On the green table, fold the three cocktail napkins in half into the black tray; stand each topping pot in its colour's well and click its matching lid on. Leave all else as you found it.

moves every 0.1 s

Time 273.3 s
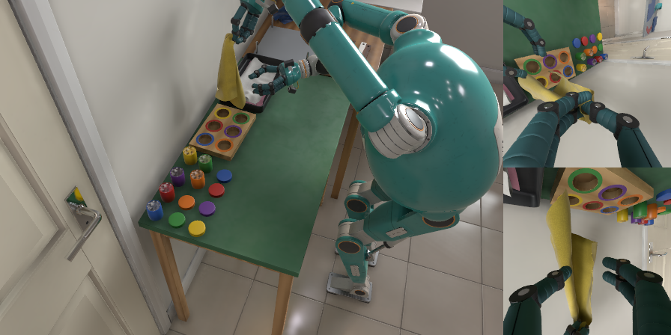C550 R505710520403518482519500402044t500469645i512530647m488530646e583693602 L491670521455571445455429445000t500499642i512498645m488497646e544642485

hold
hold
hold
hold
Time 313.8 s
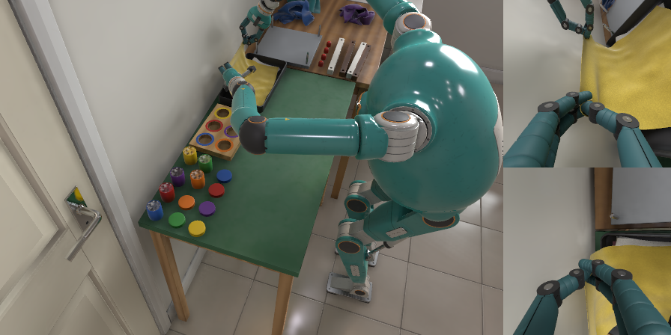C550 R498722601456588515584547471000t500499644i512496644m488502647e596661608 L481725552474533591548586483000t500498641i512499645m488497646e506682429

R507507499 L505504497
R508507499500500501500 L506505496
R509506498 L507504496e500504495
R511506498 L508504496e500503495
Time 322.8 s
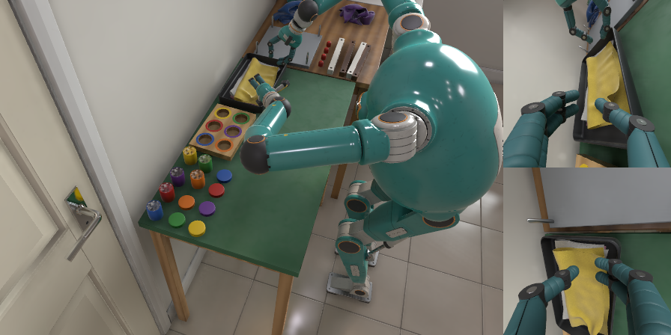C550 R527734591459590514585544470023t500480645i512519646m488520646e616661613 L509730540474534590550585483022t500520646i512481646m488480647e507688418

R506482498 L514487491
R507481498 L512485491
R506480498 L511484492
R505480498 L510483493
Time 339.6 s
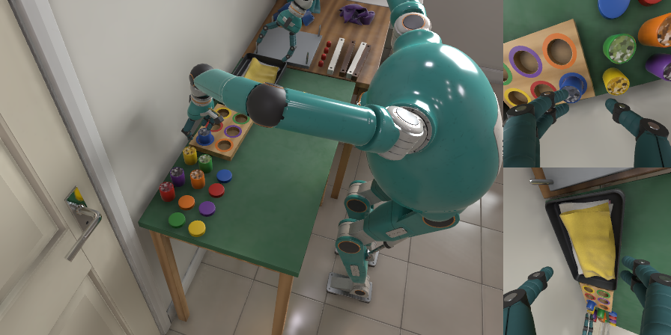C550 R522719580451586484582538457100t500441646i512558647m488557647e621657613 L460728481484598514436500423053t500535646i512465646m488466647e511648417

L486498466500492500500
L485500464500492500500
L484501461499491500500
L483501459499491500500
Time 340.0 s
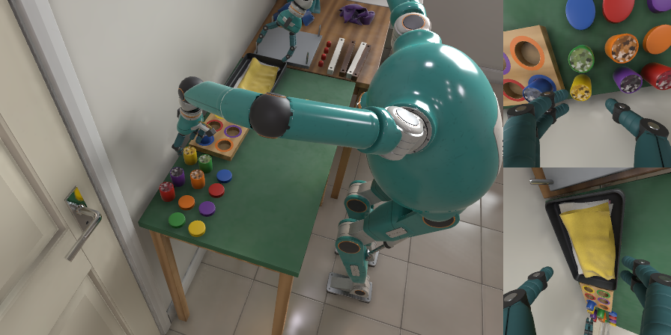C550 R522719580451586484582538457100t500441646i512558647m488557647e621657613 L453728465483598511446500416053t500535646i512465646m488466647e512647409

L483500460500491500500
L484500461500492500500
L485500463500492500500
L486500466500492500500
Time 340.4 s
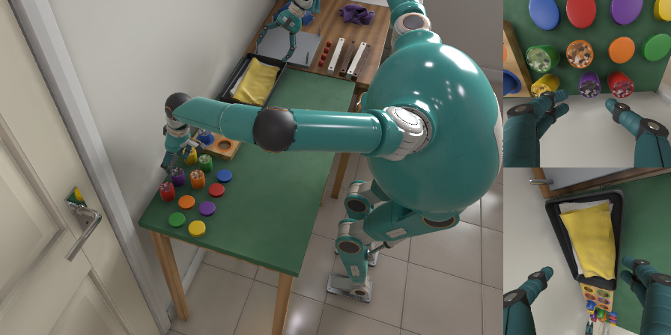C550 R522719580451586484582538457100t500441646i512558647m488557647e621657613 L446728448482598510457501410053t500535646i512465646m488466647e514649400

L487501469499493500500
L489503473499494500500
L491507477500495500500
L493511482500496500500
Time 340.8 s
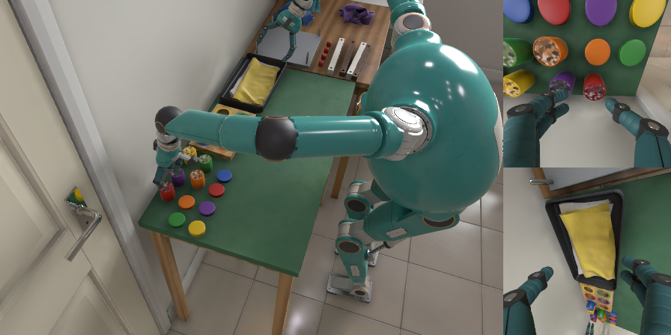C550 R522719580451586484582538457100t500441646i512558647m488557647e621657613 L442730437481598508465501406053t500535646i512465646m488466647e514652397

L494513486
L497509492
hold
hold
L500500500500499500500
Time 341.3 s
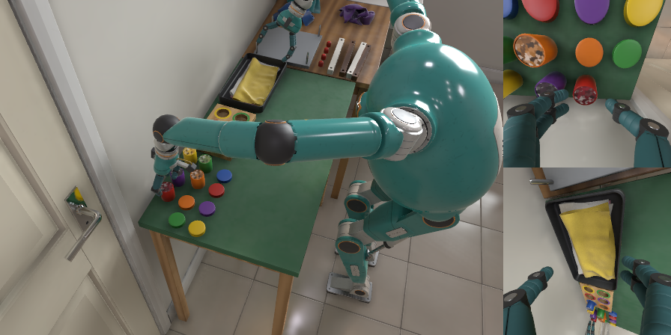C550 R522719580451586484582538457100t500441646i512558647m488557647e621657613 L440733434481598507466500406053t500535646i512465646m488466647e514654396

hold
hold
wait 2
L500502501
L499505502
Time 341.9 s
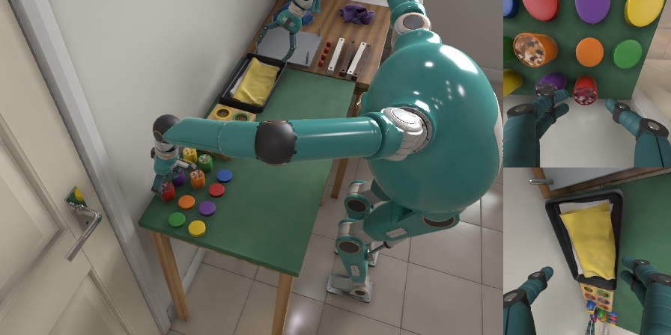C550 R522719580451586484582538457100t500441646i512558647m488557647e621657613 L440734434481598507467501406053t500535646i512465646m488466647e514654396

L499507502e499499505
L499508501e498500505
L500508501e498502503
L501510500e498506500
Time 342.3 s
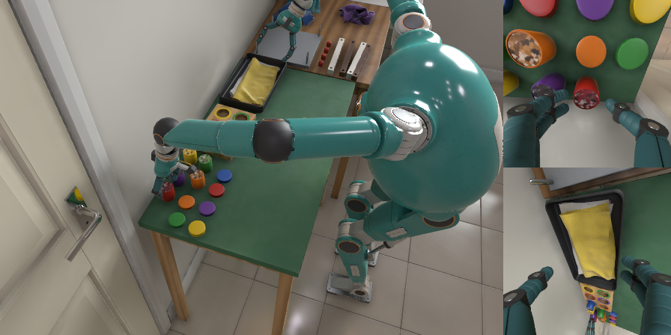C550 R522719580451586484582538457100t500441646i512558647m488557647e621657613 L440737434481598507467501406053t500535646i512465646m488466647e513655398

L500509500e498506500
L500509500e498505501
L499507501i500498500e499502502
L500507500
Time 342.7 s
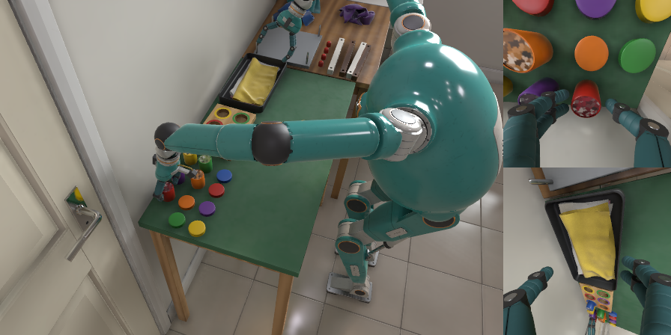C550 R523719580451586484582538457100t500441646i512558647m488557647e621658613 L440741434481598507467501406053t500535646i512466646m488466647e512657398

hold
L501502500
hold
hold
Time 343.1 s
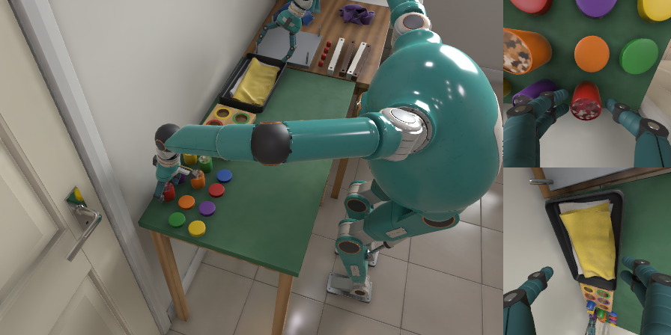C550 R522719580451586484582538457100t500441646i512558647m488557647e621657613 L440742434481598507467501406053t500536646i512465646m488466647e512657398

hold
Lt500496500i500504500m500504500
Lt500495500i500505500m500505500
Lt500495500m500505500
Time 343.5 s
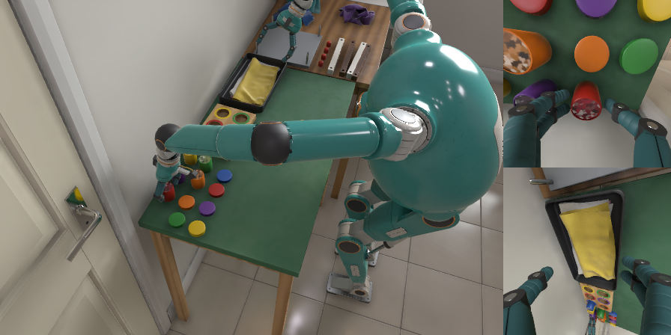C550 R522719580451586484582538457100t500441646i512558647m488557647e621657613 L440742434481598507467501406048t500533646i512468646m488468647e512657398

Lt500495500i500505500m500505500
Lt500495500i500505500m500505500
Lt500495500i500505500m500505500
Lt500495500i500504500m500505500
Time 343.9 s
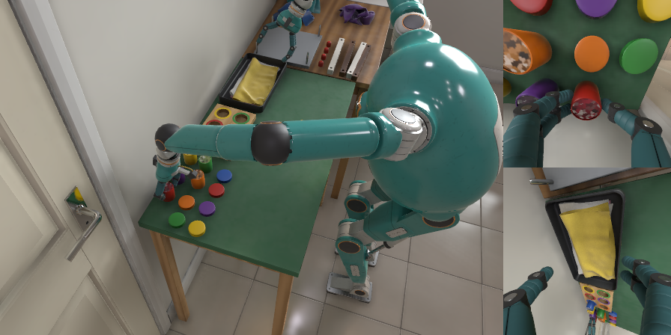C550 R522719580451586484582538457100t500441646i512558647m488557647e621657613 L440741434481598507467501406037t500527646i512473647m488474647e512657398

Lt500499500i500501500m500501500
Lt500493498i500504499m500505499
Lt500487495i500509497m500510497
Lt500482494i500513497m500513496
Lt500484495i500512497
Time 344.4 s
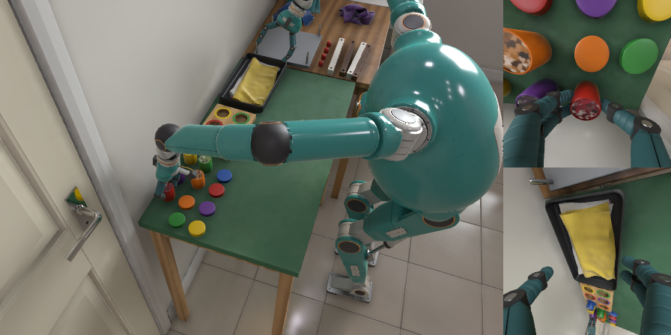C550 R522719580451586484582538457100t500441646i512558647m488557647e621657613 L440742434481598507467501406034t500525645i512474646m488475647e512657398

Lt500484495i500513497m500513496
hold
hold
L500493500
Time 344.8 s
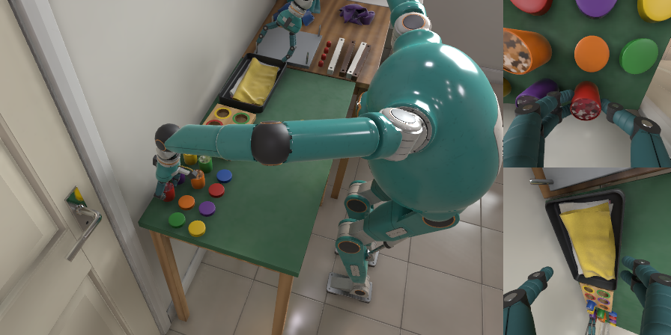C550 R522719580451586484582538457100t500441646i512558647m488557647e621657613 L440741434481598507467501406034t500525645i512474646m488475646e512657398

L500485500
L499481500
L500480500
L500477502500501500500
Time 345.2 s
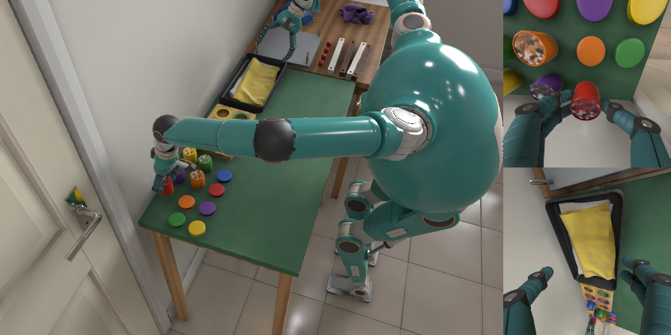C550 R522719580451586484582538457100t500441646i512558647m488557647e621657613 L440733434481598507467501406034t500525645i512474646m488475646e514654397

L502476505500502500500
L504478511500503500500
L507482517500504500500
L509490521500504500500
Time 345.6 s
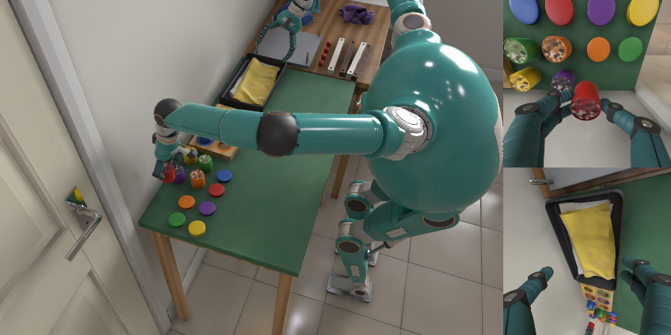C550 R522719580451586484582538457100t500441646i512558647m488557647e621657613 L442724440481598508462501407034t500525645i512474646m488475646e515649397

L510496523500504500500
L511499525500505500500
L511499528500506500500
L512499531500505500500
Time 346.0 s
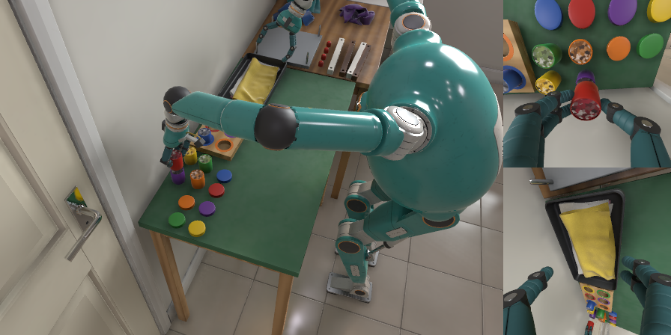C550 R522719580451586484582538457100t500441646i512558647m488557647e621657613 L447724451482598509455500411034t500525645i512474646m488475646e514647401

L514499533500505500500
L515500534500505500500e498494516
L515500535500506500500e498494518
L515500536500506499500e497496521
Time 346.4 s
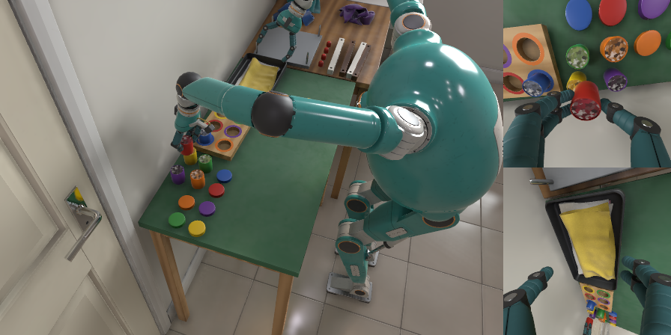C550 R522719580451586484582538457100t500441646i512558647m488557647e621657613 L454724467482598511448500415034t500525645i512474646m488475646e513645408

L516499537501505499500
L516500537501505500500
L515500536500505500500
L514500534500505500500
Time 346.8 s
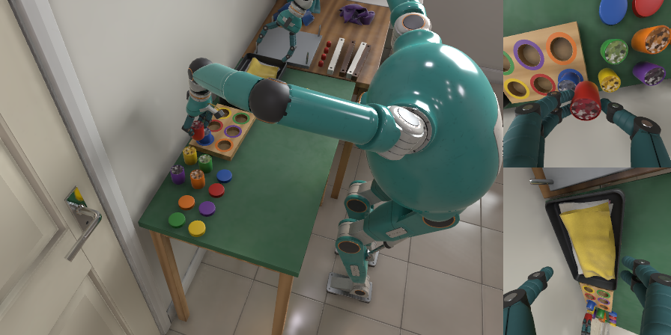C550 R522719580451586484582538457100t500441646i512558647m488557647e621657613 L461724483484598512442500419034t500525645i512474646m488475646e512644417

L514499533501505500500
L513499531501505500500
L512500529500505500500
L511500526500505500500
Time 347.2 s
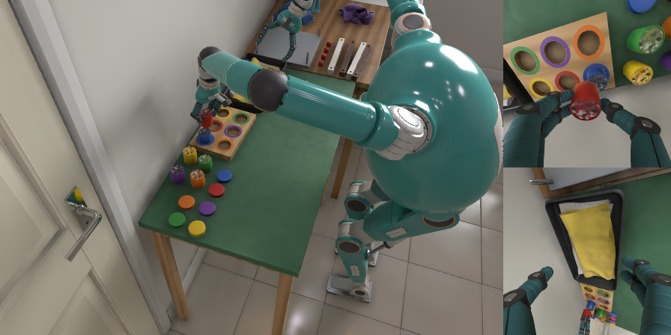C550 R522719580451586484582538457100t500441646i512558647m488557647e621657613 L467723496484598514435500424034t500525645i512474646m488475646e512645426

L510501524500504500500
L509506521500504500500
L509512519500504500500
L506516513501503500500
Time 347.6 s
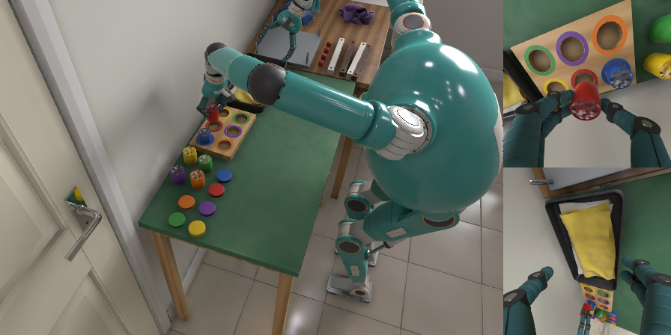C550 R522719580451586484582538457100t500441646i512558647m488557647e621657613 L471727505485598514431500428034t500525645i512474646m488475646e512646433

L502517506501502500500
L501517501
L500516500
L500510500
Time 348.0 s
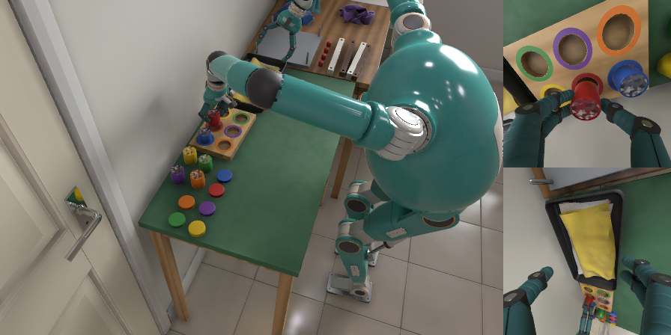C550 R522719580451586484582538457100t500441646i512558647m488557647e621657613 L471734506486598515430501428034t500525645i512474646m488475646e511650435

hold
hold
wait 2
L500501499
L500502499
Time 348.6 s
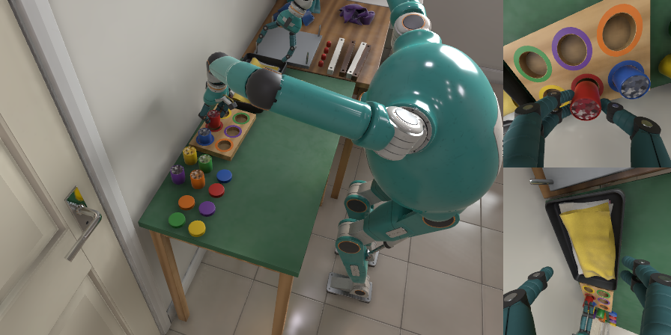C550 R522719580451586484582538457100t500441646i512558647m488557647e621657613 L471735506485598515430501428034t500525645i512474646m488475646e510651435

L500504499
L500505500
L500506500
L500506500
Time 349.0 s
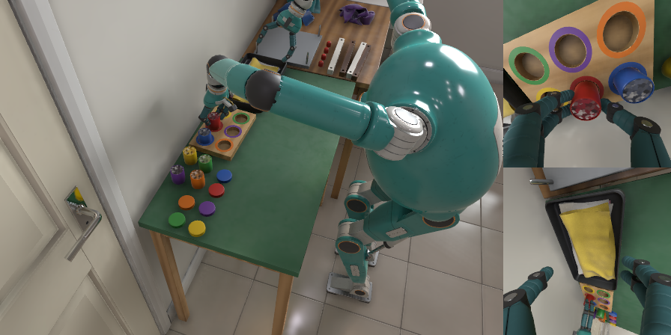C550 R522719580451586484582538457100t500441646i512558647m488557647e621657613 L471737506486598515430501428034t500525645i512474646m488475646e510652435

L500507500
L500507500
L500506500e500501504
L500504500
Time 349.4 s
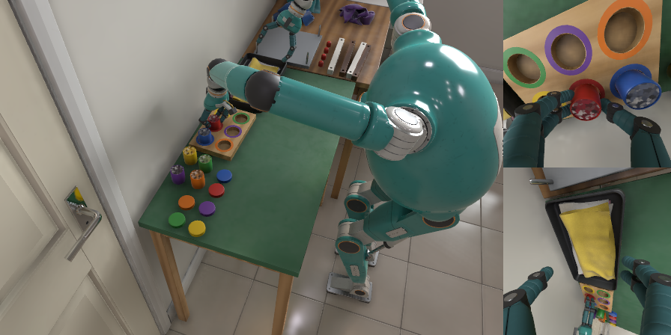C550 R522719580451586484582538457100t500441646i512558647m488557647e621657613 L471740506485598515430501428034t500525645i512474646m488475646e510653436

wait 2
L500501500t500492498i500507498m500507498
L500500500t500501500i500501500m500501500
Lt500501500i500498500m500499500
Lt500502500i500497500m500497500
Lt500503500i500496500m500496500
Lt500508500i500492500m500491500
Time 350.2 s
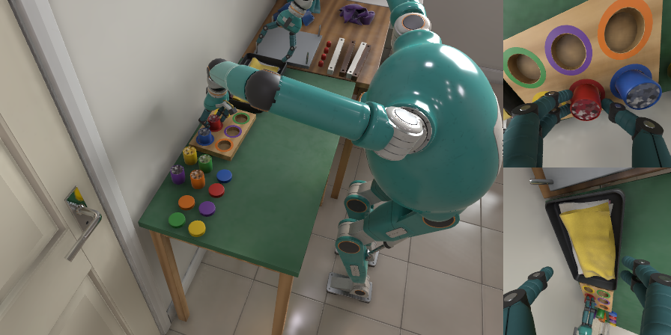C550 R522719580451586484582538457100t500441646i512558647m488557647e621657613 L471740506485598515430501428042t500530645i512470646m488471647e510653436

Li500494500m500493500
L500499500
hold
hold
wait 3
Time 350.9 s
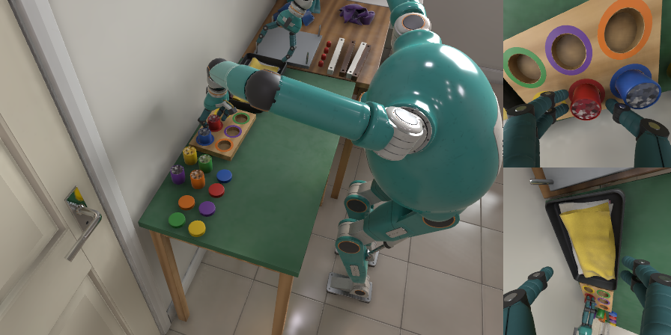C550 R522719580451586484582538457100t500441646i512558647m488557647e621657613 L471739506485598515430501428053t500536645i512465646m488465647e510653436

L500491500
L499482500
L499478498499499500500
L498479494499498500500
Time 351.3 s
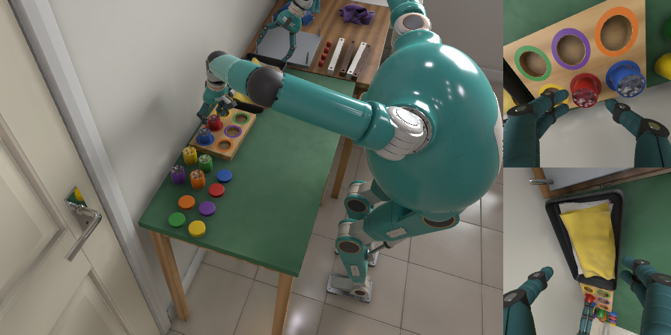C550 R522719580451586484582538457100t500441646i512558647m488557647e621657613 L470732505485598514431500428053t500536645i512465646m488465647e511650435

L493481486500496500500
L488485477500493500500
L486492471500490500500
L485498469500487500500
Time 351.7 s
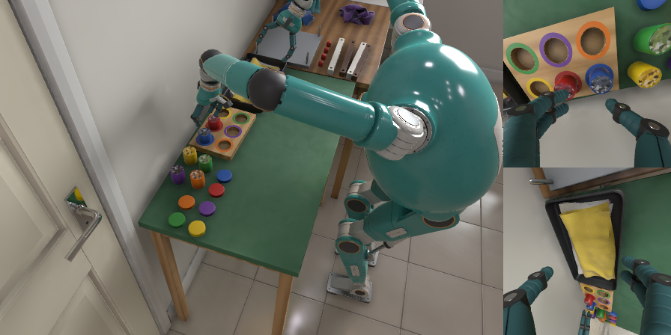C550 R522719580451586484582538457100t500441646i512558647m488557647e621657613 L465727494483598513440500420053t500536645i512465646m488465647e511646428

L484501467500486500500
L484500467499486500500
L485500468499487500500
L487501471500488500500
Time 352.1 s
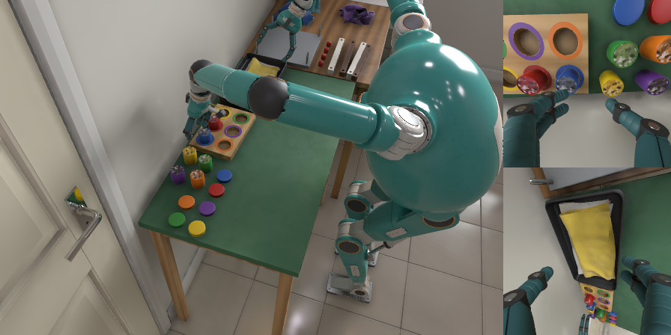C550 R522719580451586484582538457100t500441646i512558647m488557647e621657613 L458727480481598509458500409053t500536645i512465646m488465647e512645420

L489505476500491500500e501500489
L491510480500494500500e500501494
L493514485500496500500e498505496
L495514488
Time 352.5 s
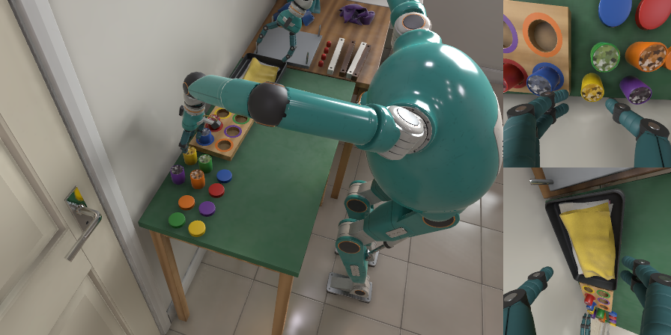C550 R522719580451586484582538457100t500441646i512558647m488557647e621657613 L455731472481598507466501406053t500536645i512465646m488465647e512646417

L496509494500499500500
hold
hold
hold
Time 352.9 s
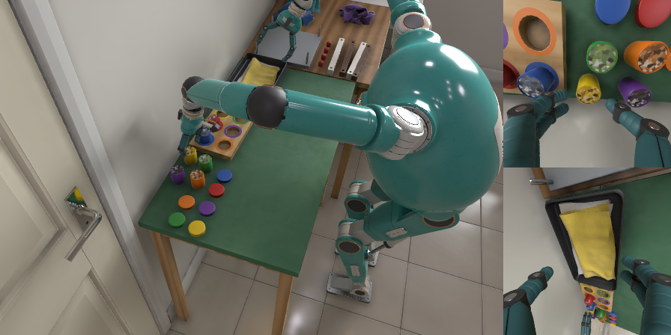C550 R522719580451586484582538457100t500441646i512558647m488557647e621657613 L454733471481598507467501406053t500536645i512465646m488465647e511648416

hold
L500502499
L500505498
L499507498
L499508499
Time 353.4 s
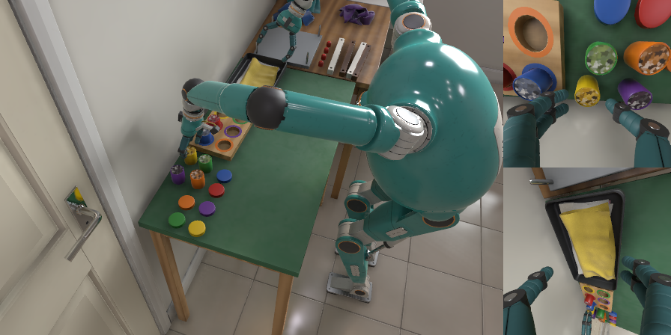C550 R522719580451586484582538457100t500441646i512558647m488557647e621657613 L454735471481598507467500406053t500536645i512465646m488465647e511648416

L500509500
L500509500
L500509500
L500509500
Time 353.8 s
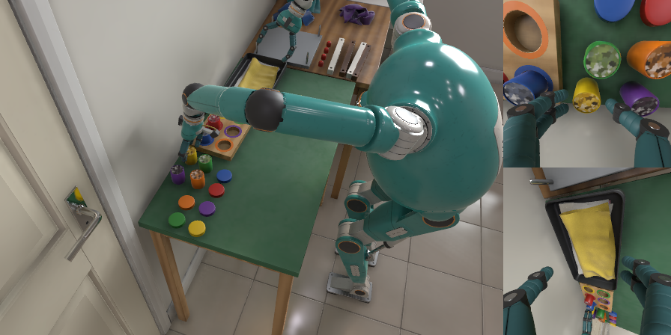C550 R522719580451586484582538457100t500441646i512558647m488557647e621657613 L454739471481598507467500406053t500536645i512465646m488465647e510650417

L500508500
L500506500
hold
hold
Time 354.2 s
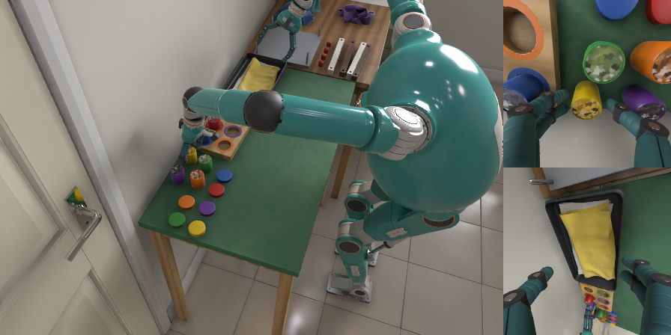C550 R522719580451586484582538457100t500441646i512558647m488557647e621657613 L454741471481598507467500406053t500536645i512465646m488465647e510652417

hold
Lt500495500i500505500m500505500
hold
Lt500495500i500505500m500505500
Lt500495500i500505500m500505500
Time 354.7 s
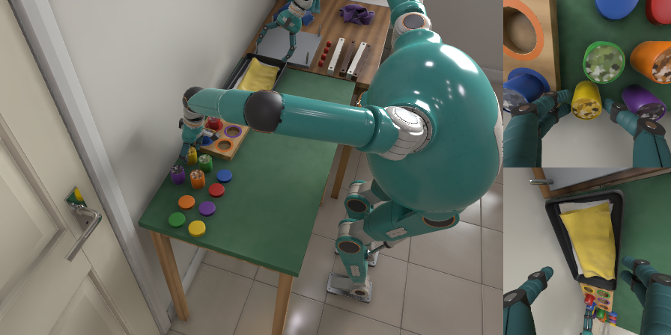C550 R522719580451586484582538457100t500441646i512558647m488557647e621657613 L454741471481598507467500406043t500531645i512470646m488470647e510652417

Lt500495500i500505500m500505500
Lt500495500i500505500m500505500
Lt500498500i500505500m500505500
Lt500499500i500501500m500501500
Lt500493498i500504499m500505499
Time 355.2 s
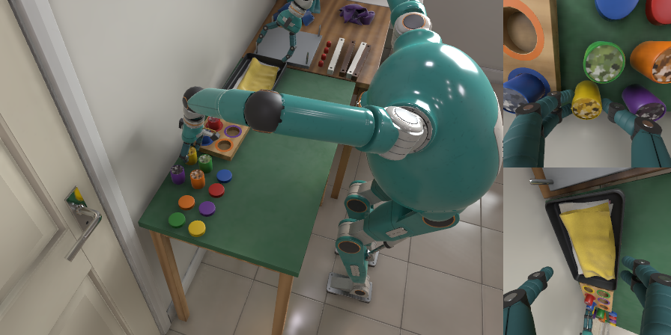C550 R522719580451586484582538457100t500441646i512558647m488557647e621657613 L454741471481598507467500406037t500528646i512474647m488474647e510652417

Lt500486496i500509498m500509498
Lt500482494i500512496m500512496
Lt500484495m500512496
Lt500484495i500514496m500513496
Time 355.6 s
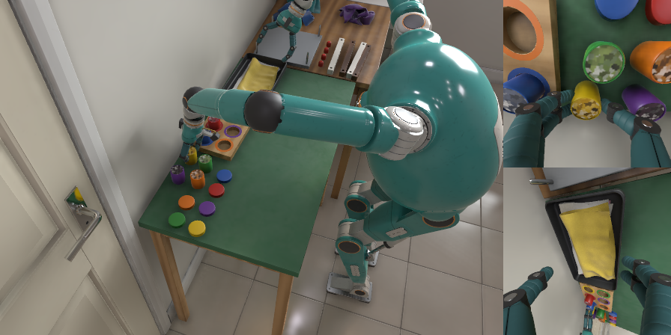C550 R522719580451586484582538457100t500441646i512558647m488557647e621657613 L454741471481598507467500406034t500526645i512475646m488475646e510652417

hold
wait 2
L500493500
L500486500
L500481500
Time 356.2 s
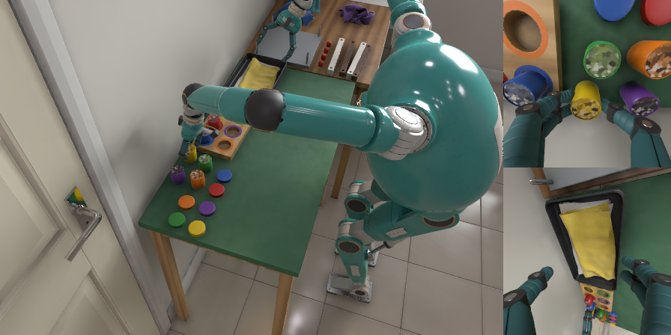C550 R522719580451586484582538457100t500441646i512558647m488557647e621657613 L454737471481598507467500406034t500526645i512475646m488475646e510650416

L500479500
L501476503500501500500
L503475506500502500500
L505478512500503500500
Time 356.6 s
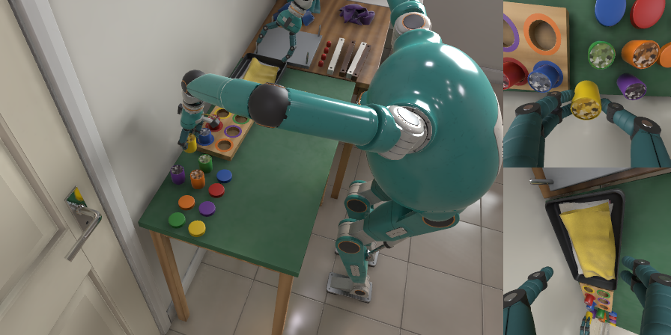C550 R522719580451586484582538457100t500441646i512558647m488557647e621657613 L455727472481598508465501406034t500526645i512475646m488475646e512646415

L508483518499504500500
L510491523500506500500
L511497525500507500500
L512499527500507500500
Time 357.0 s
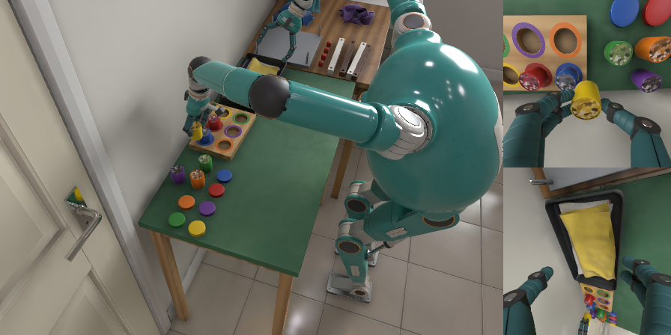C550 R522719580451586484582538457100t500441646i512558647m488557647e621657613 L459724483482598509456500410034t500526645i512475646m488475646e512644420

L514499530500507500500
L516499533500507500500
L516499534501508500500
L515499535501508500500e502499524
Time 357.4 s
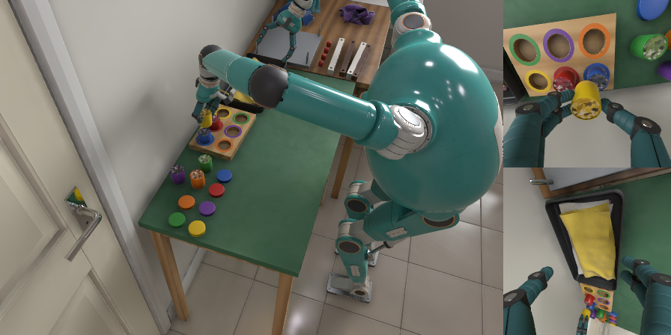C550 R522719580451586484582538457100t500441646i512558647m488557647e621657613 L466723497483598512446500416034t500526645i512475646m488475646e512644428

L515500534500507500500
L516499533500507500500
L515499531501507500500
L513501528500507500500
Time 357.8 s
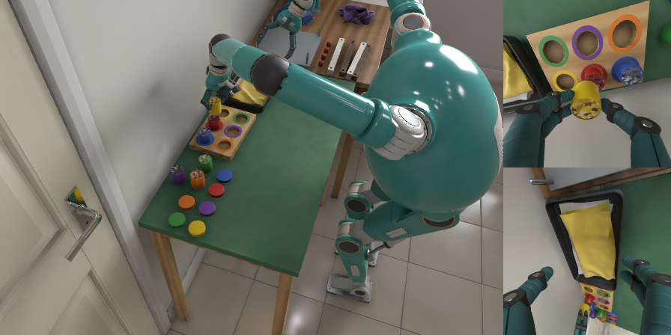C550 R522719580451586484582538457100t500441646i512558647m488557647e621657613 L473723511484598513437500422034t500526645i512475646m488475646e513644439

L512502526500507500500
L511505524500506500500
L510510521500505500500
L507515514501504500500
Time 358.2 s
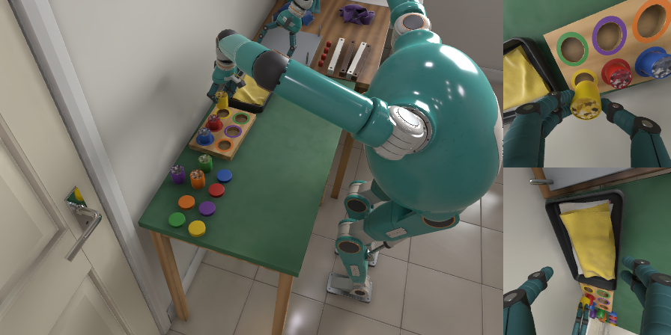C550 R522719580451586484582538457100t500441646i512558647m488557647e621657613 L477726521485598514431500428034t500526645i512475646m488475646e514647447

L503518506
L501518501
L500515500500500500500
L500509500
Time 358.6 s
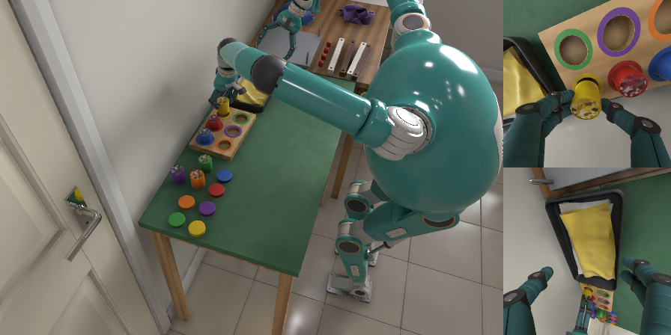C550 R522719580451586484582538457100t500441646i512558647m488557647e621657613 L478734522485598515430500428034t500526645i512475646m488475646e513651449

L500503500
L500500500
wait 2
L499501500
L499502500
L499504500
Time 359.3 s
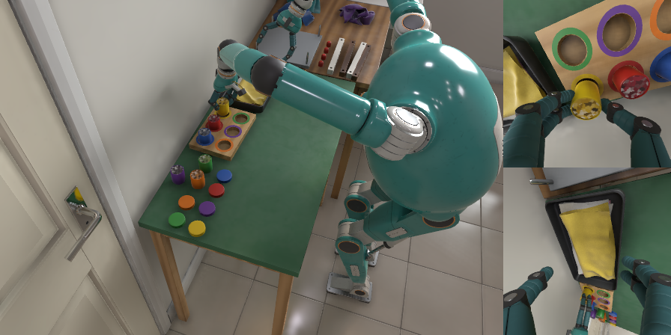C550 R522719580451586484582538457100t500441646i512558647m488557647e621657613 L477734522485598515430500428034t500526645i512475646m488475646e513652449

L499505500
L500506500
L501506500
L501507500
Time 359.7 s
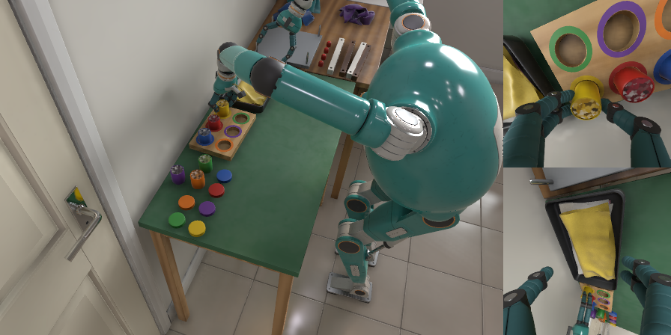C550 R522719580451586484582538457100t500441646i512558647m488557647e621657613 L477737522485598515430500428034t500526645i512475646m488475646e513654449

L500507500
L500505500
L500503500
L500502500
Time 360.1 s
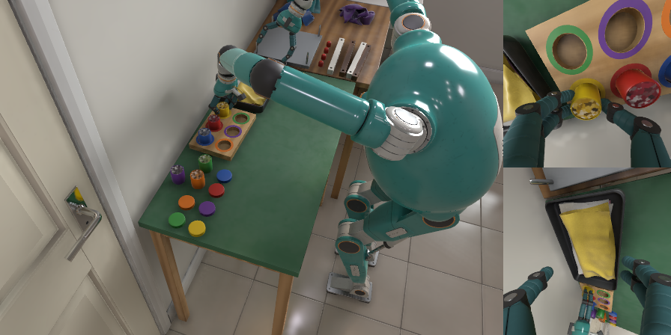C550 R522719580451586484582538457100t500441646i512558647m488557647e621657613 L477739522485598515430500428034t500526645i512475646m488475646e513655450

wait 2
Lt500492498i500507499m500507499
Lt500499500i500501500m500501500
Lt500501500i500499500m500499500
Lt500502500i500497500m500497500
Lt500503500i500496500m500496500
Lt500508500i500492500m500491500
